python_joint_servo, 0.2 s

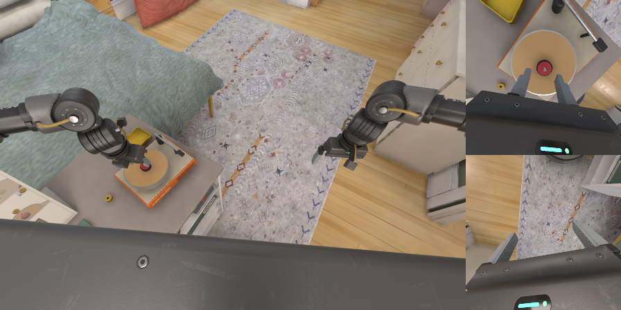R joints 78 44 -102 100 -70 -12 145, 482 -300 136, 1 -1 -100, 0 100 -1, 110. L joints 66 58 -88 121 -75 -29 -35, 419 374 140, 18 -1 -98, -7 -100 0, 48. Torso joints 852. Base. Camera 117 36 754, 51 2 -86, 8 -100 2
right.servo_j([1.362, 0.771, -1.781, 1.748, -1.229, -0.207, 2.527])
right.gripper.move(0.110)
left.servo_j([1.159, 1.017, -1.537, 2.118, -1.314, -0.508, -0.617])
left.gripper.move(0.048)
torso.move(0.852)
base.move(0.000, 0.000, 0.000)

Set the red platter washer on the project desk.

right.servo_j([1.362, 0.772, -1.781, 1.748, -1.229, -0.206, 2.526])
left.servo_j([1.243, 0.938, -1.626, 1.989, -1.339, -0.362, -0.725])
